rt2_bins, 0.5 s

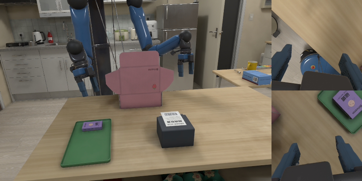R 393 -360 924, 30 8 -95, 35 -94 3, 71. L 538 225 919, 13 -5 -99, -1 -100 5, 94. Base. Camera 1206 -751 1247, -72 60 -35, 65 76 -4

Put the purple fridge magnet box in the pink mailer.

0 171 86 105 141 113 197 62 128 128 128 128 128 128 0 128 128 128
